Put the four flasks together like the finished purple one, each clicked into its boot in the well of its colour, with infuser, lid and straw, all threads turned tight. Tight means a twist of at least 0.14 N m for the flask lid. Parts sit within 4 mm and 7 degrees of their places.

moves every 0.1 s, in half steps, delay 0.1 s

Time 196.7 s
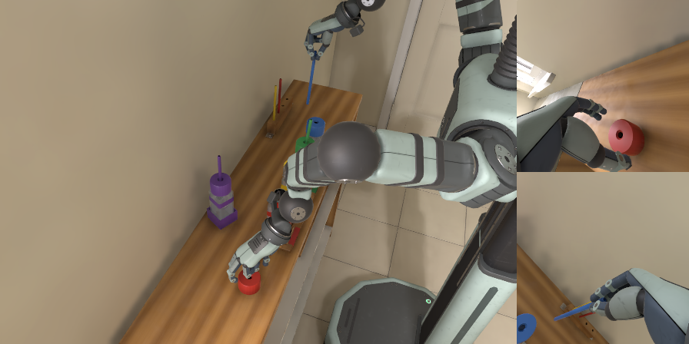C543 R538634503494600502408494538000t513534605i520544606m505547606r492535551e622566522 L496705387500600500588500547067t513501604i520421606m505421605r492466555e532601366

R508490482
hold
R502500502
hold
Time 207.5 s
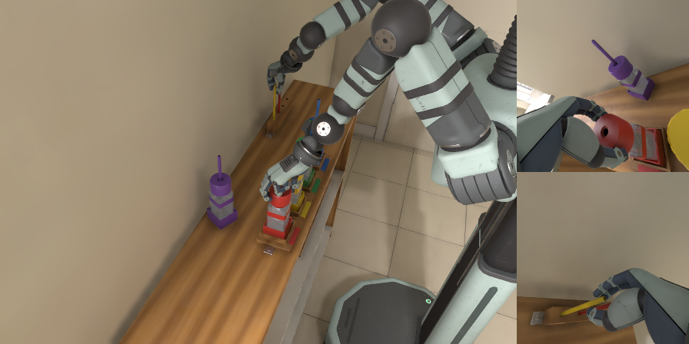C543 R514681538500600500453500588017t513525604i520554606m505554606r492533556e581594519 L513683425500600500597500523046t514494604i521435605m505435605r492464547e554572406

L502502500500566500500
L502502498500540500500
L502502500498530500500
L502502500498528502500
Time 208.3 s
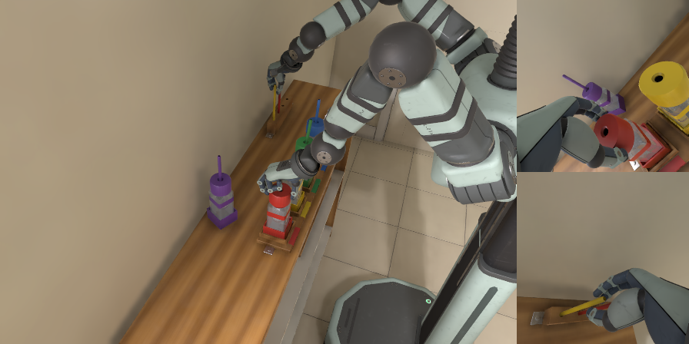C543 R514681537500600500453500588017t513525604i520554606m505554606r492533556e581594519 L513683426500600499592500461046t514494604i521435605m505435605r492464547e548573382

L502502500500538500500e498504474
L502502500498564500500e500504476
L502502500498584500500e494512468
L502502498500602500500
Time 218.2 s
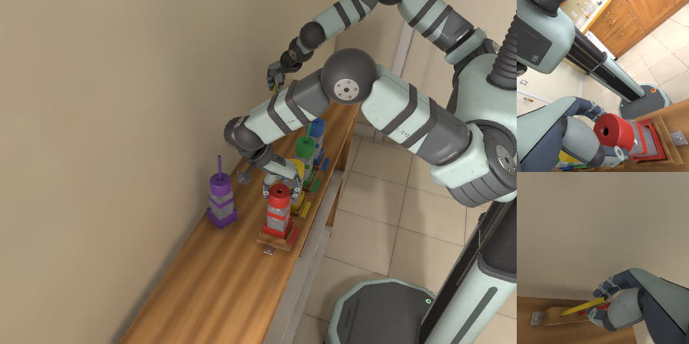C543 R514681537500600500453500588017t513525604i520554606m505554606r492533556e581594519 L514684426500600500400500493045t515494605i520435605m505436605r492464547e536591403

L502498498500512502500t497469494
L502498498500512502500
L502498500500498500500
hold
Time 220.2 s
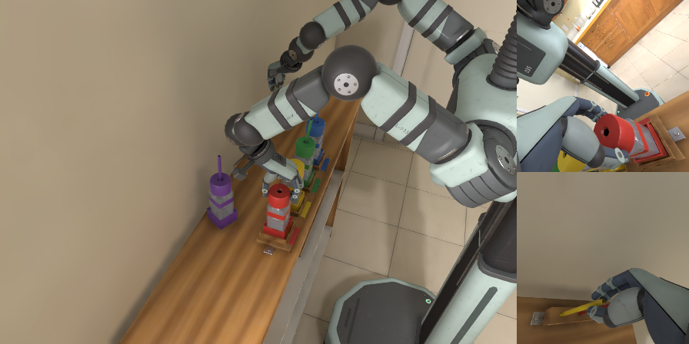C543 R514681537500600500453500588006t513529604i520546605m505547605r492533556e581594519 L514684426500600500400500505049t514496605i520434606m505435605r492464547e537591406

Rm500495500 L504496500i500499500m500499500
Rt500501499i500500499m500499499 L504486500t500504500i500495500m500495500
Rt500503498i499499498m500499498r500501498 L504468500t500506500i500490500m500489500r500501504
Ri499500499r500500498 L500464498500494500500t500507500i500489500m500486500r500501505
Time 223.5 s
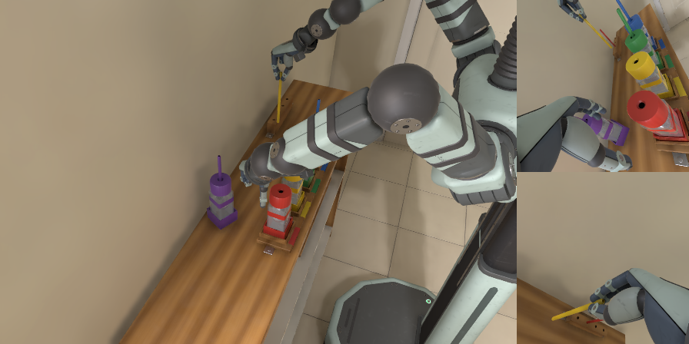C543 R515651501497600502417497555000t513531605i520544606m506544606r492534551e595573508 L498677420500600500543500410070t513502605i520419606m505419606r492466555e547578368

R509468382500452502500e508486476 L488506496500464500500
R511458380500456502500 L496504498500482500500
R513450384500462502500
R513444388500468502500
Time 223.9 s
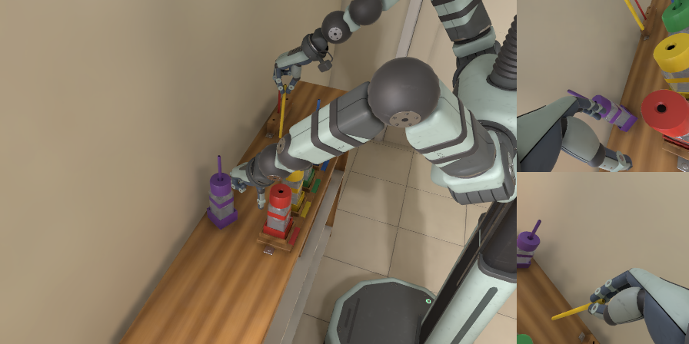C543 R516643475495600501403495524000t513531605i520544606m506544606r492534551e597569501 L496679420500600500562500421070t513502605i520419606m505419606r492466555e547578369

R512446398500472500500
R510460424498480500500
R508474448498486502500
R504488478
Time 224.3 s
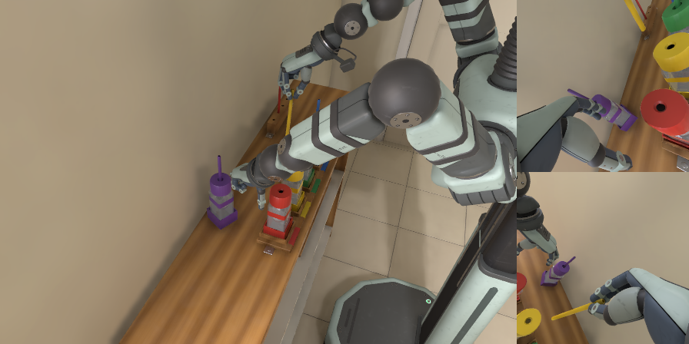C543 R518633455494600500400494505000t513531605i520544606m506544606r492534551e599566493 L496679419500600500561500421070t513502605i520419606m505419606r492466555e547578370

R504496496500498500500 L502498502
hold
hold
hold
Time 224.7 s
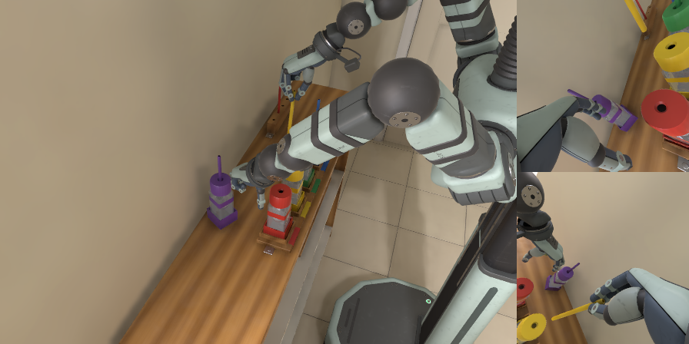C543 R518632453494600500400494503000t513531605i520544606m506544606r492534551e599566493 L495679420500600500561500421070t513502605i520419606m505419606r492466555e547578370

hold
L504498502
R502498504
hold
R504500504 L502498502
R504500502
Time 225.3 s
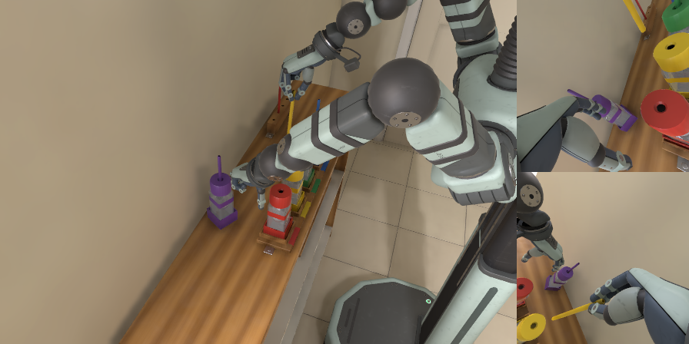C543 R518632453494600500400494503000t513531605i520544606m506544606r492534551e599566493 L496679420500600500561500421070t513502605i520419606m505419606r492466555e547578370

hold
R508506496
R516522490498500498500
R522532486498500496500
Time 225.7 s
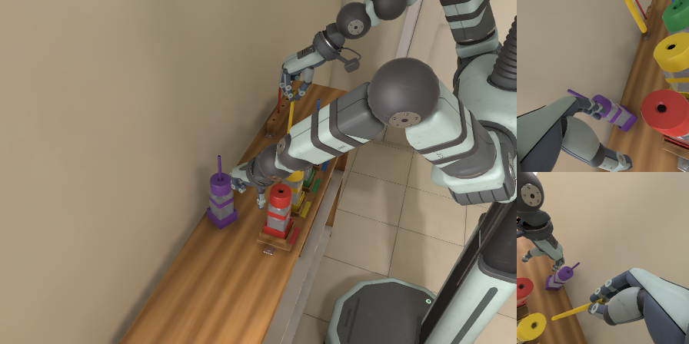C543 R519633452495600500400495503000t513531605i520544606m506544606r492534551e598566493 L495679420500600500561500421070t513502605i520419606m505419606r492466555e547578370

R522532486
R516524490500500498500
R508514496
R504510500
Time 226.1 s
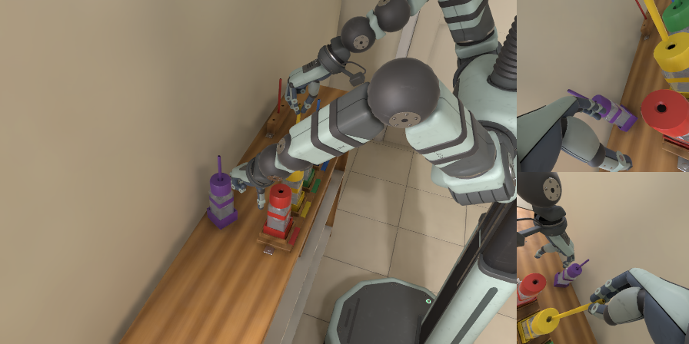C543 R522640450497600499400497503000t513531605i520544606m506544606r492534551e597567492 L495679420500600500561500421070t513502605i520419606m505419606r492466555e547578370

R504508502
R504506502
hold
R502504500
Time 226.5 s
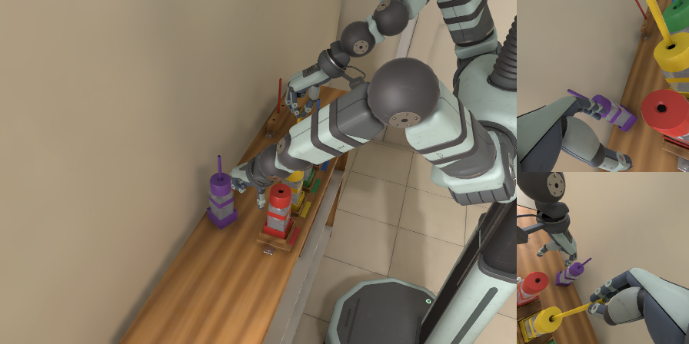C543 R522641450497600499400497503000t513531605i520544606m506544606r492534551e596567492 L495679420500600500561500421070t513502605i520419606m505419606r492466555e547578370

R502506500
R504510502
R504512502
R504510502
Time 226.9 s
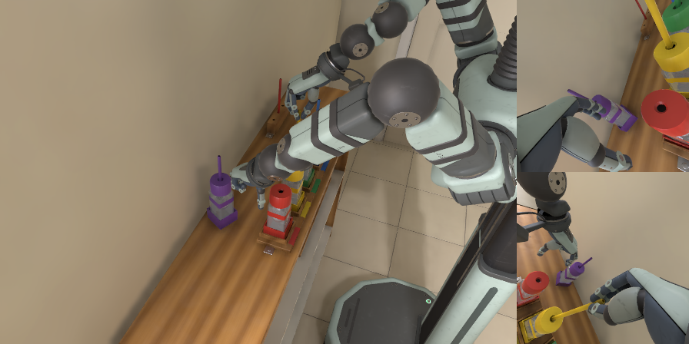C543 R522643450497600499400497503000t513531605i520544606m506544606r492534551e596568492 L495679420500600500561500421070t513502605i520419606m505419606r492466555e547578370

hold
hold
hold
R502522500
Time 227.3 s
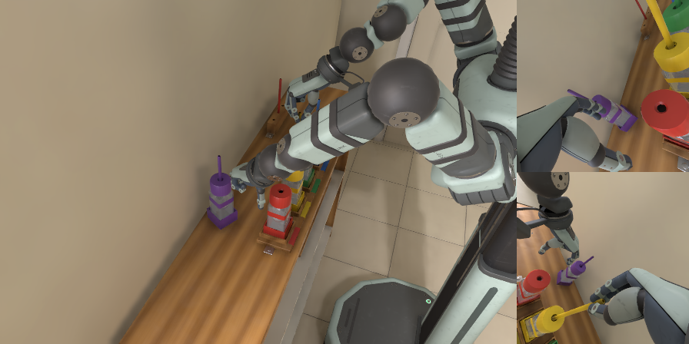C543 R522644450497600499400497503000t513531605i520544606m506544606r492534551e595568492 L495679420500600500561500421070t513502605i520419606m505419606r492466555e547578370

R502544500e472522504
R502558500e466526504
R502564502498500500500
R504560502
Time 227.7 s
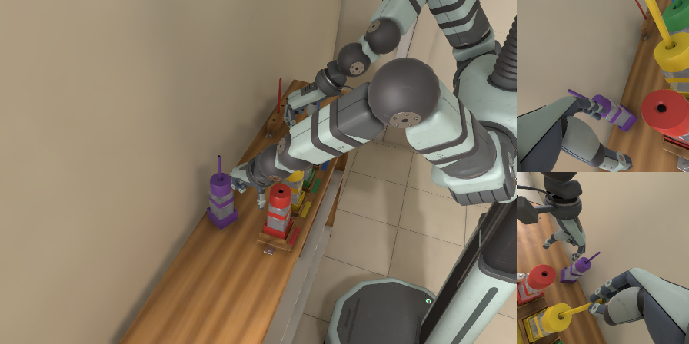C543 R522656449497600499400497503000t513531605i520544606m506544606r492534551e589573492 L495679420500600500561500421070t513502605i520419606m505419606r492466555e547578370

R506552500
R504538500
R504526500
R504512502
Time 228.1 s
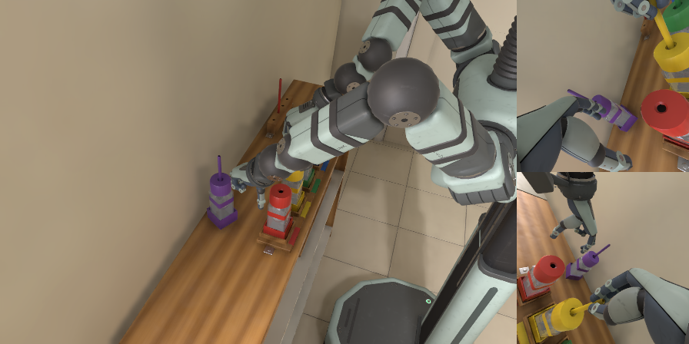C543 R522665449497600499400497503000t513531605i520544606m506544606r492534551e585577491 L496679420500600500561500421070t513502605i520419606m505419606r492466555e547578370

hold
hold
hold
R502502502t501504499i500498500
Rt500501500i500499500m500499500
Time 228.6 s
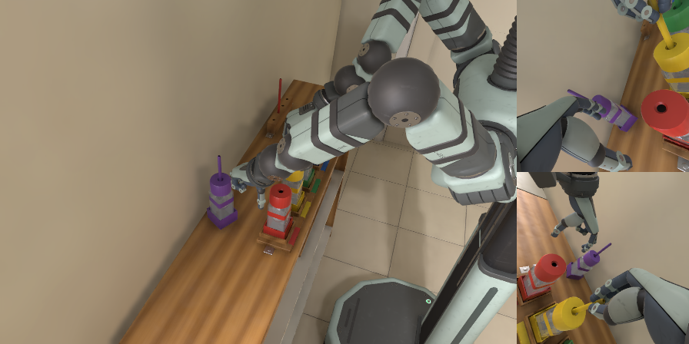C543 R522666449497600498400497504000t513531604i520544606m506544605r492534551e585577491 L496679420500600500561500421070t513502605i520419606m505419606r492466555e547578370

R502504500t500499500i500500499m500501500
Ri500501500
R504504502t500500499i500503500m500502500
Rt500500499i501506501m500502500
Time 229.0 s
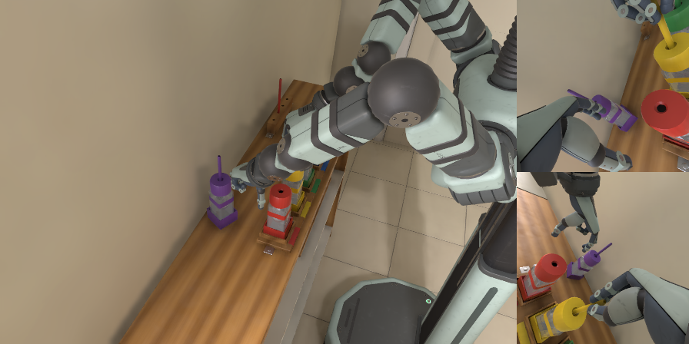C543 R522666449497600499400497503003t513529605i520542606m506545605r492534551e584577491 L495679420500600500561500421070t513502605i520419606m505419606r492466555e547578370

R504502502t500498500i501508501m500504500
R502498502t500493500i501513499m500510500r500500501
R502484500t500491500i499511498m500511500r500499503
R504468500i500511498r500499504
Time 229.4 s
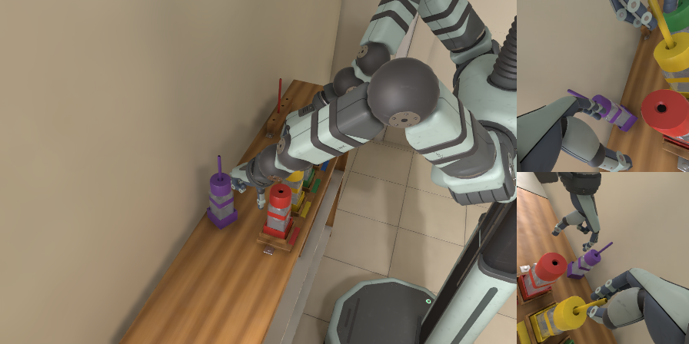C543 R522666449497600499400497503017t513524604i520552606m506554605r492534552e585577491 L495679420500600500561500421070t513502605i520419606m505419606r492466555e547578370

R504462502t500497500i500506500
R504464504r500500502
R500470520500504500500
R496480540500512500500
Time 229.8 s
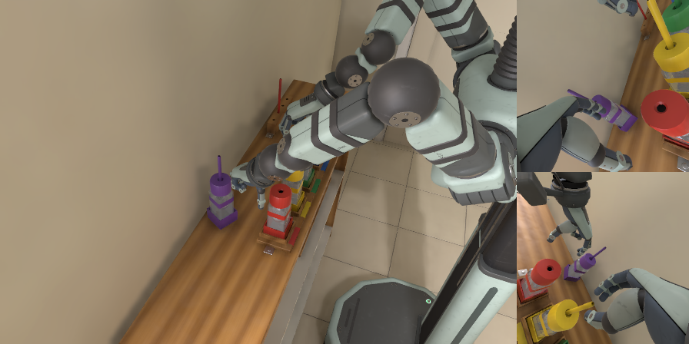C543 R522658451497600499400497505025t513520604i520558605m506558605r492534555e588574492 L496679420500600500561500421070t513502605i520419606m505419606r492466555e547578370

R492490574500524500500
R492496602500534500500
R493502616500540498500m499500500
R495508618500542498500
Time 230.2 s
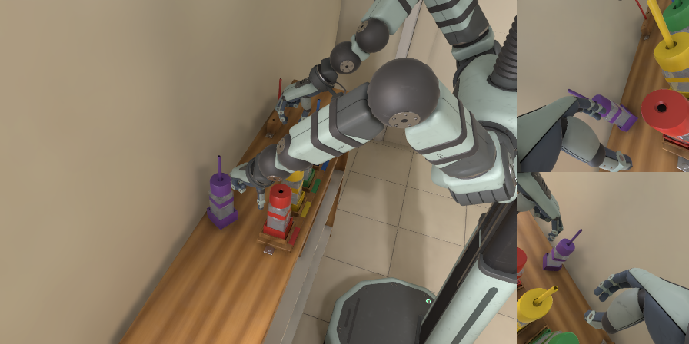C543 R520658471498600499404498527025t513521604i520558605m506558605r492534555e591573500 L495679420500600500561500421070t513502605i520419606m505419606r492466555e547578370

R497514618500544500500
R499516620500548500500e492518534
R501518618500550498500e488522532
R503522618500550498500e486524528
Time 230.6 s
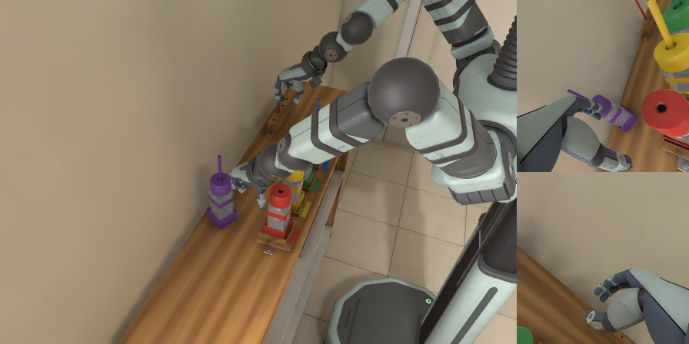C543 R519662496499600500419499559025t513521604i520558605m505558605r492534555e590576507 L496679420500600500561500421070t513502605i520419606m505419606r492466555e547578370

R503522616500548500500e486526526
R505522618500548500500e486530528
R505520620500546500500
R503518616500540500500
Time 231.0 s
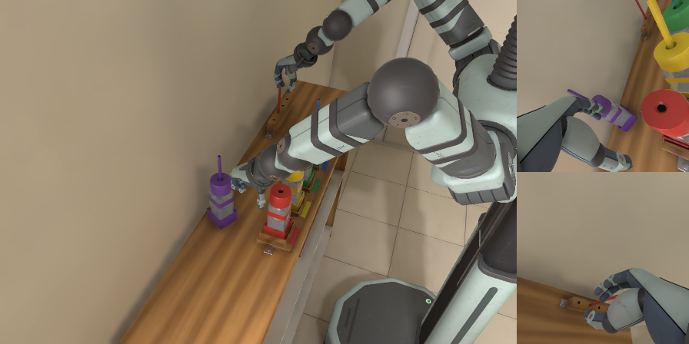C543 R519667522499600500445500584025t513521604i520558605m505558605r492534555e588582514 L495679420500600500561500421070t513502605i520419606m505419606r492466555e547578370

R501516616500536498500
R497512608500530498500
R496510586500522500500
R498510558500514502500
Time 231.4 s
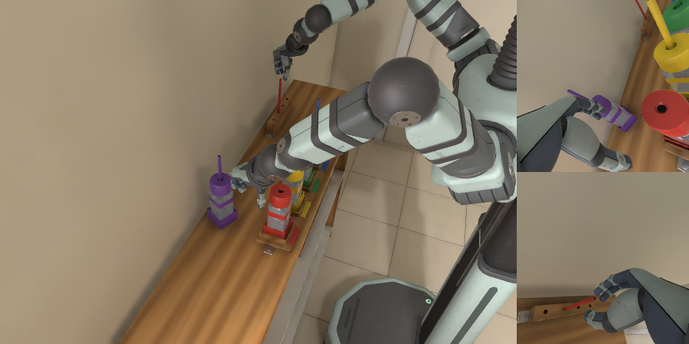C543 R518670545501600499466501594025t513521604i520558605m505558605r492534555e586588518 L495679420500600500561500421070t513502605i520419606m505419606r492466555e547578370

R500506528
hold
hold
hold
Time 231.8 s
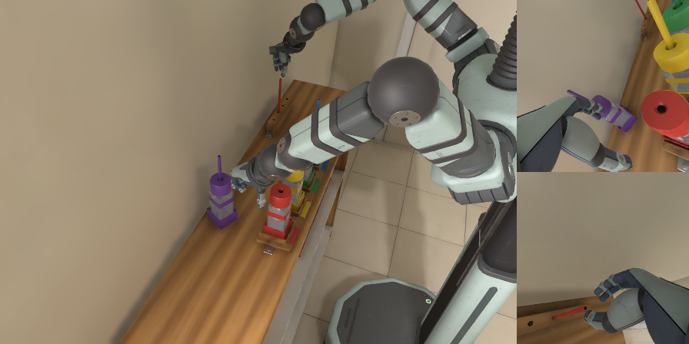C543 R518671548500600499468501595025t513521604i520558605m505558605r492534555e585589519 L496679420500600500561500421070t513502605i520419606m505419606r492466555e547578370

hold
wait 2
R502498498
hold
hold
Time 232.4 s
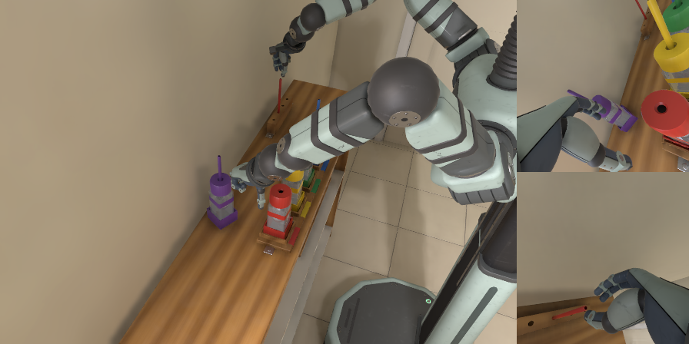C543 R518671548500600500468500595025t513521604i520558605m505558605r492534555e585589519 L496679420500600500561500421070t513502605i520419606m505419606r492466555e547578370

hold
R506510500500502500500t499503500i500496500m500496500
R508522500i500498500m500498500
R506526502t500505499i500497499m500498499r500500498
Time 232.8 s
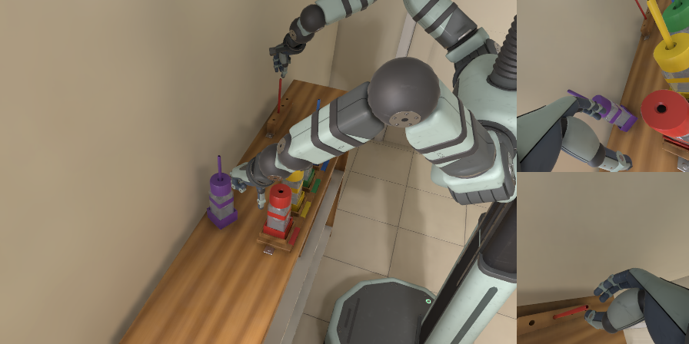C543 R519673548500600500469500595021t513522604i520555606m505555605r492534555e584590519 L496679420500600500561500421070t513502605i520419606m505419606r492466555e547578370

R504526502t500502500i500499500m500499500r500500501
R502530500t500502500i500498500m500498500r500501500
R502528500t500502500i500498500m500498500r500501499
R502522500t500499500i500499500m501500500r500500501
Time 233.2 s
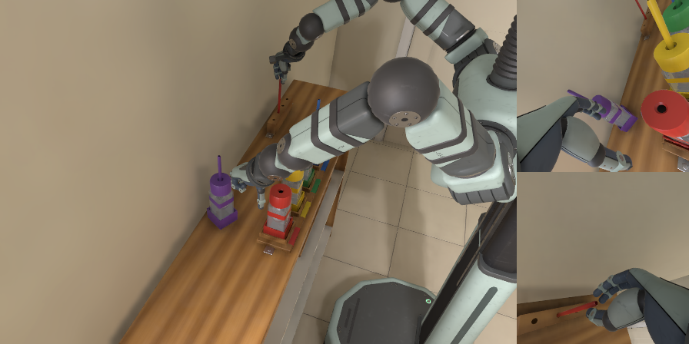C543 R519680548500600500469500595016t513525604i520553605m505554605r492534555e583594520 L496679420500600500561500421070t513502605i520419606m505419606r492466555e547578370

R504512500t500499500i500501500r500499501
R504504498i500501500
hold
R502500500
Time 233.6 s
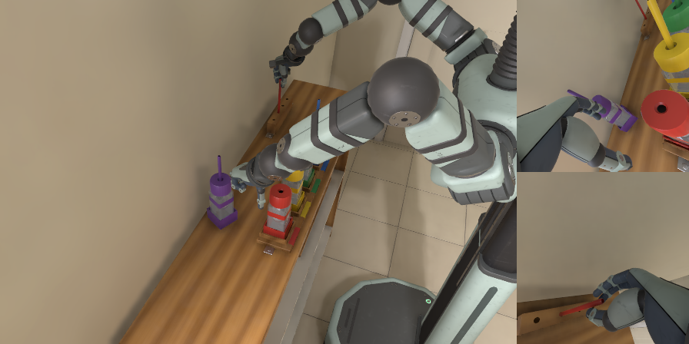C543 R519681548500600500469500595017t513524604i520554605m506554605r492533556e582594520 L496679420500600500561500421070t513502605i520419606m505419606r492466555e547578370

hold
Rt500501500i500499500m499498500 L502498498
Rt500504500i500495500m499495500 L496496488
L490494472500498500500
Rt500504500i500495500m500495500 L484494452
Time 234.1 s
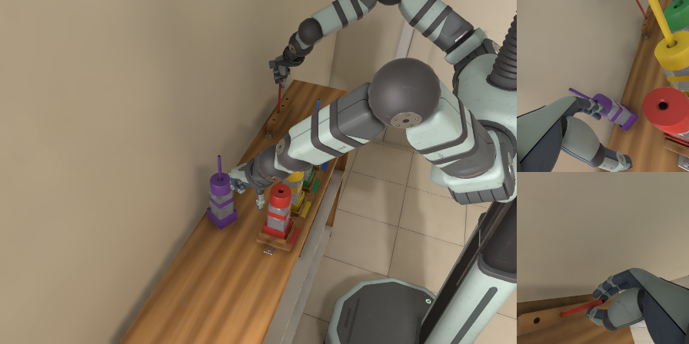C543 R519682548500600500469500595011t513527604i520550605m505550605r492533556e582595520 L494678417500600500562500421070t513502605i520419606m505419606r492466555e547578368

Rt500504500i500495500m500495500 L480494440
Rt500504500i500495500m500495500 L482500446
Rt500504500i500495500m500495500 L490506464
Rt500500499i500498500m500499500 L496506482
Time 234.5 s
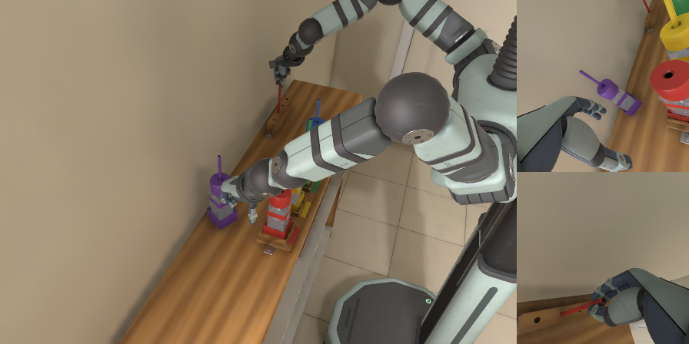C543 R519681548500600500469500595003t513530605i521546606m505545605r492533556e582595520 L490678406500600500562500422070t513502605i520419606m505419606r492466555e548580362

Rt501504499i499498499m500499499r500501499
Rr500500498
Rt501505499i499497499m500498499r500500497
hold
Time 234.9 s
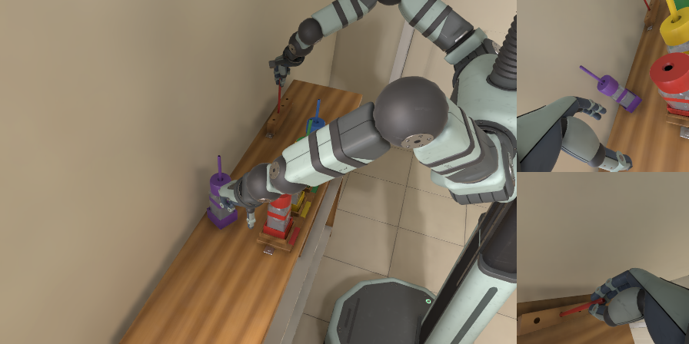C543 R519682548500600500469500595001t512532604i520546606m505543605r492534554e582595520 L490679406500600500562500422070t513502605i520419606m505419606r492466555e548580361

Ri499496499m500499500r500500498
Rr500501498
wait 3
Rt501503499i499497499
Rt500501500i500499500
Rt500499500i500501500
Rm500501500
R502498500t500499500i500501500m500502500
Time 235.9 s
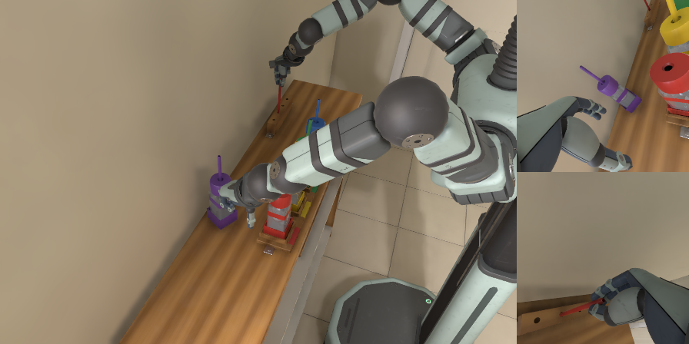C543 R519681548500600500469500595002t512530604i520547606m505543605r492535551e582595520 L490679406500600500562500422070t513502605i520419606m505419606r492466555e548580362

R500498500t500499500i500501500
R498498498t500497500i500503500m500504500
Rt500494500i500508499m500509500r500500501
Ri500507499r500499503
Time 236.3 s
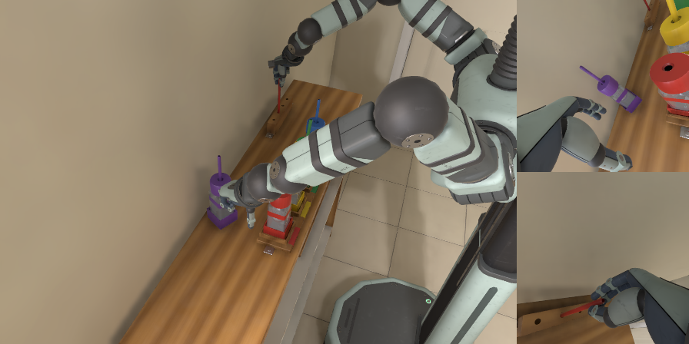C543 R518681548500600500469500595009t512527604i520550606m505548604r492535551e582595520 L490679406500600500562500422070t513502605i520419606m505419606r492466555e548580362

R502500500t501497500i500504500m500506501
Rt501500500i500501500r500500503
Rr500500502
Rt500501500i500499500
